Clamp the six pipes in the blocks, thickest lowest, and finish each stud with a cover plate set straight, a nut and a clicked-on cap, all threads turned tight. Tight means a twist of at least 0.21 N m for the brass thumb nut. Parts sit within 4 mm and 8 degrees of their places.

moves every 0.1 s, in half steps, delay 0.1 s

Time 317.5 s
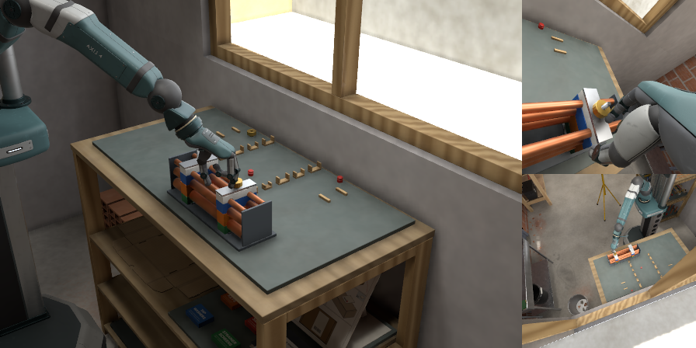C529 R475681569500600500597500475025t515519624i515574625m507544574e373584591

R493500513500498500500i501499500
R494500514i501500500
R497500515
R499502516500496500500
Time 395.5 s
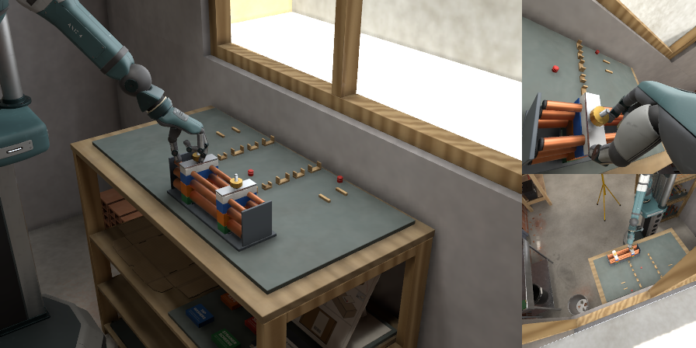C529 R455682601501600500600499494026t515518624i515575626m506544574e360571604

R486500498
R487500500
R488500502i501498499
R488500504
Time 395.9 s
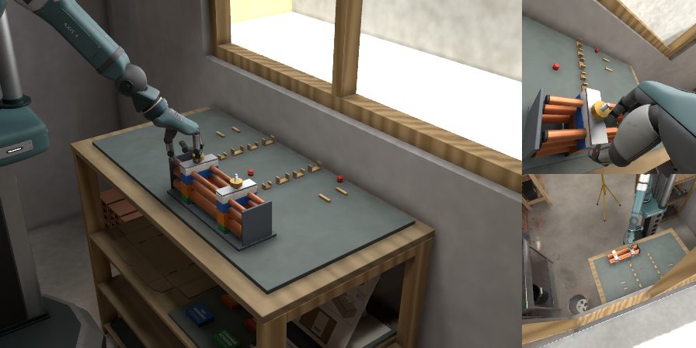C529 R452682601501600500600499493024t515518624i516571625m506544574e358570604

R488500504i500501500
R488498507500498500500i500501500
R489498510
R490500512i501501500
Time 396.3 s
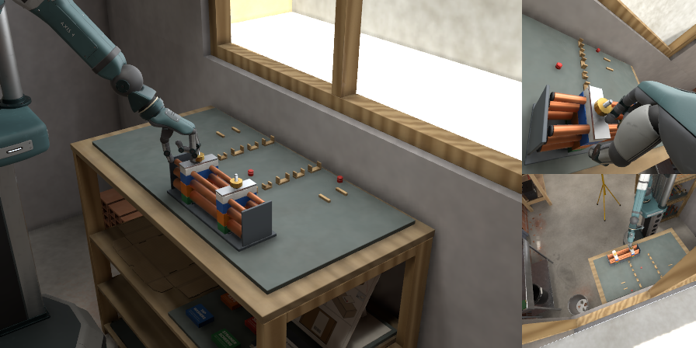C529 R450682601501600500600499493025t515518624i515573625m506544574e357569604

R493502513500498500500i501502501
R494502514498496501500
R498502517i501502501
R501500502500500500500
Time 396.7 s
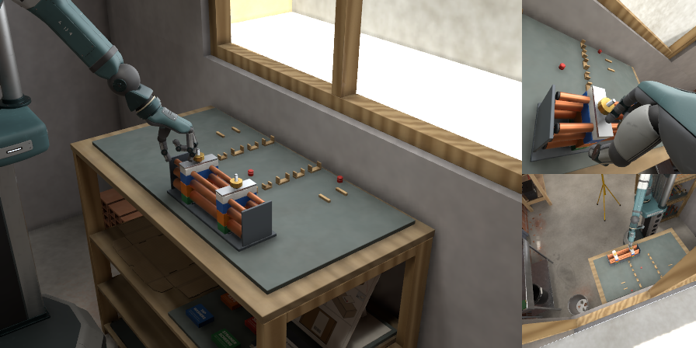C529 R448682603501600500600499494025t515518624i514574625m506544574e356568604

hold
Ri501503500
hold
hold
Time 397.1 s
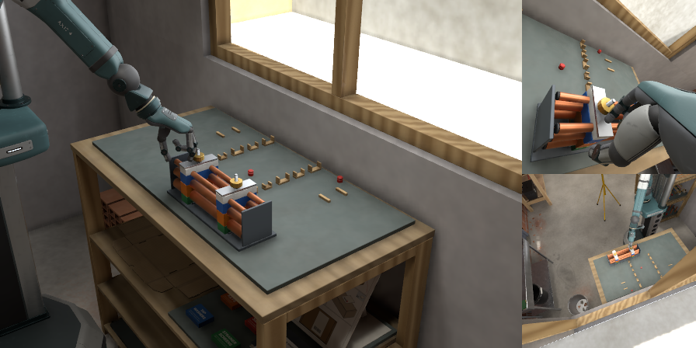C529 R448682602501600500600499494025t515518624i515573625m506544574e356568604

Ri501504500
R504502503t500502500i500501500
R513500495499500503500t501505500i500497500
R527500486500502504500t501510499i501492499m500500498
R543500491t500501500i499502501m500500501
R551500507500498500500m500500501
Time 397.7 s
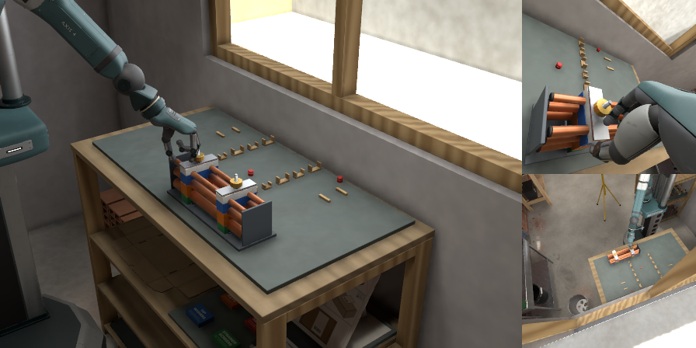C529 R451682601499600500600501493016t516524624i516567624m506544573e357569604

R544502524500494500500i499509501
R536502533500492500500i500507500
R519500524i500502500
R505498509i500499500
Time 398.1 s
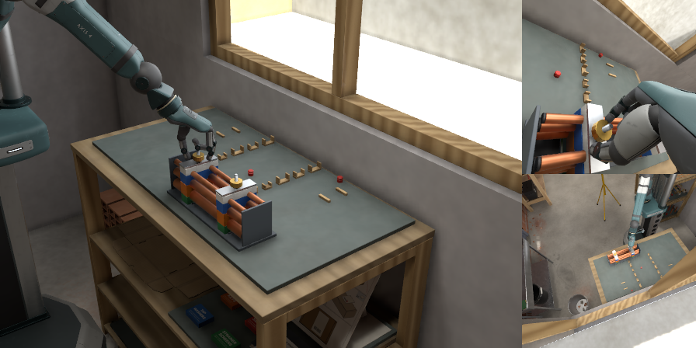C529 R460682605499600500600501497023t515521624i515575625m507544574e363573605

Ri500498500
hold
R501500502
hold
Rt500505500i500495500
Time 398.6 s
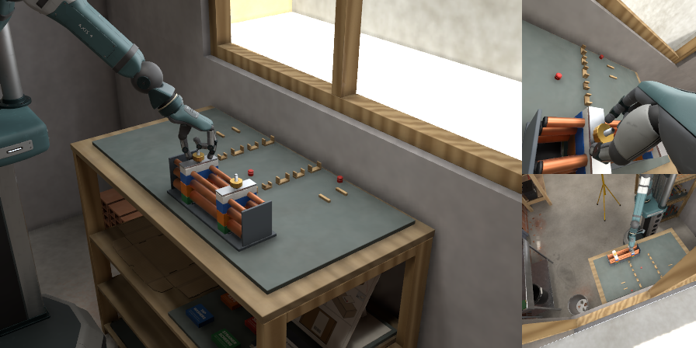C529 R460682606499600500600501497023t515521624i515574625m507544574e363573605

hold
Rt500505500i500495500
Rt500499500i500495500
Rt500499500i500495500
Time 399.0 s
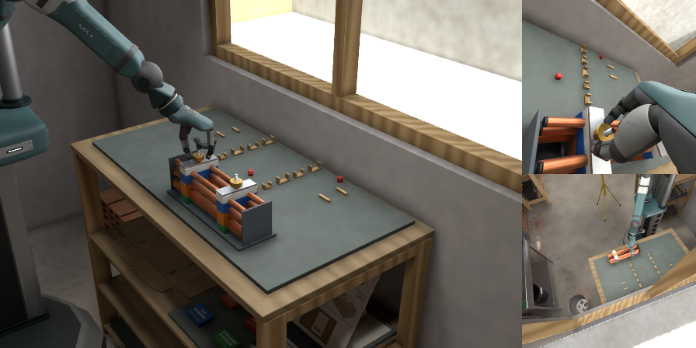C529 R460682606499600500600501497017t515524625i515569625m507544574e363573605

Ri500495500
Ri500494500
Rt500506499i500495499m500500499
Rt501512498i502490497m500500497
Rt502517496i503485495
Rt501516496m500500497
Rt501517496i502483495m500500497
Rt500512497i501487496m500500497
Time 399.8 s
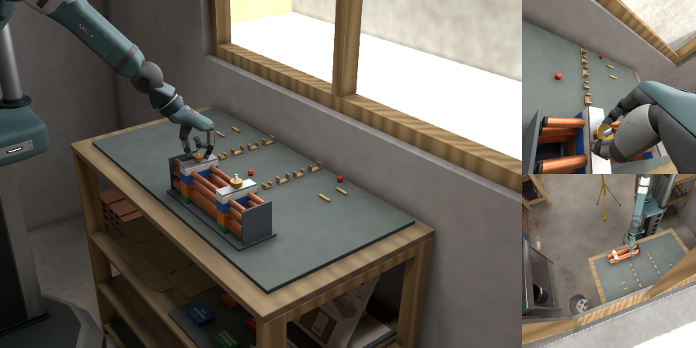C529 R460682606499600500600501497013t515526624i516564626m507544571e363573605

Rt500507499i500492498m500500497
Ri501492498m500500497
Rm500500497
Rt500509498m500500497
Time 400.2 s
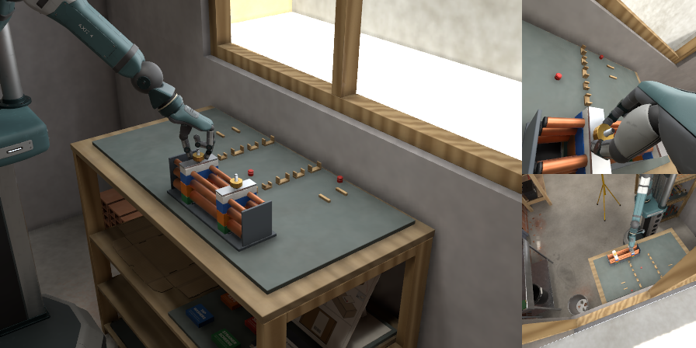C529 R460682606499600500600501497014t515525625i515564626m507544568e363573605

hold
Ri501491497m500500497
Rm500501498
Rt501510498i502490497
Rm500501499
hold
Rt500510498
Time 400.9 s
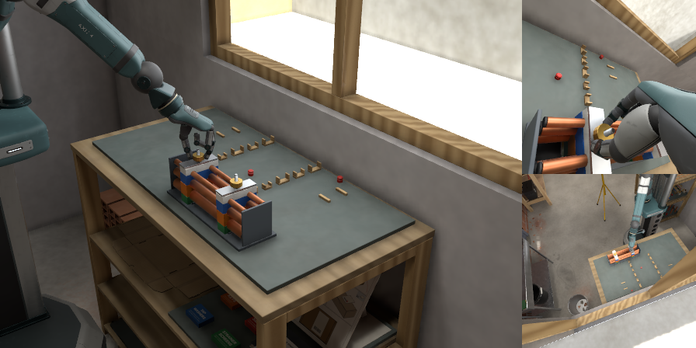C529 R460682606499600500600501497014t515525625i516564625m507545563e363573605

hold
Rt500509498i501491498
Rt500508498i501492498
hold
Rm500500501
hold
hold
R499500498
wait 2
Rt501517496i502484495
Rt501504499i501496499m500500502
Rt500495500i500505500
Rt496495500i503505500m500500503
Rt490498500i509502500m500500503
Rt485503500i515496500
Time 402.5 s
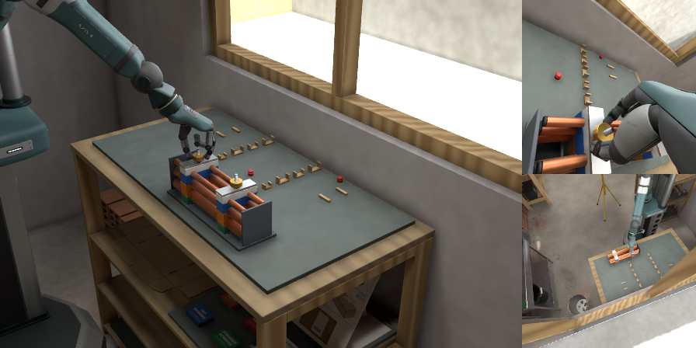C529 R460682606499600500600501497019t515523624i516568625m507545566e363573605

Rt485508500i515492500m500500502
R500500500t491509500i508491500
Rt502512500i499489498m500500501
Rt510515499i492485496m500500501
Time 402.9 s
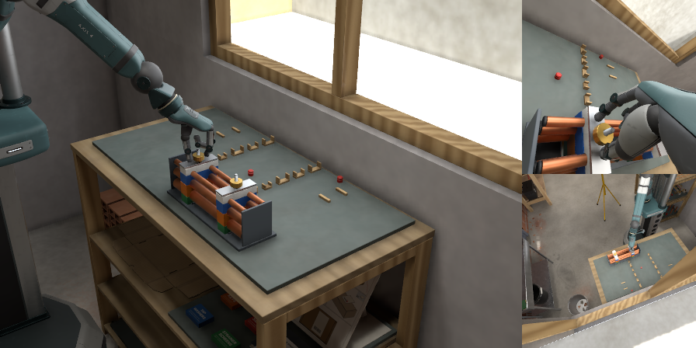C529 R460682606499600500600501497011t498527625i533562626m507545568e363573605

Rt513516498i491484495
Rt514511499i493489496m500500501
Rt514511498
Rt514511498i492490495
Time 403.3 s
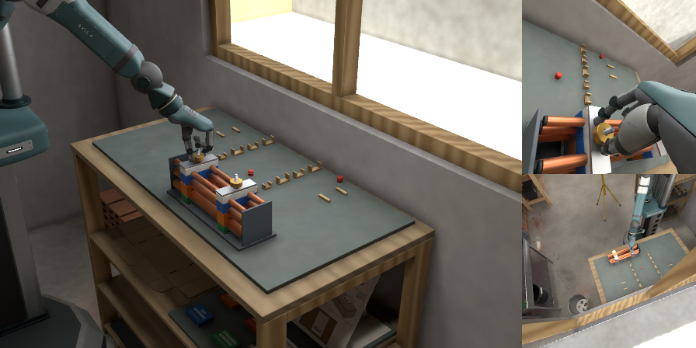C529 R460682606499600500600501497004t501531625i530556625m507545569e363573605

Rt515513496i492490494
Rt515514496i492489495m500500501
Rt514516495i493488495
Rt513517495i494487495
